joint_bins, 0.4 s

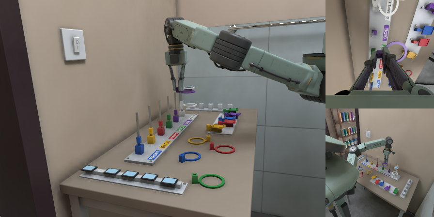R joints -44 110 75 86 70 106 34, 749 -20 181, -1 0 -100, -99 -16 1, 13. Torso joints 610. Base. Camera 364 935 324, 42 -88 -22, -90 -42 -5

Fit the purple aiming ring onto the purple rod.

154 130 134 98 132 132 149 0 128 128 128 128
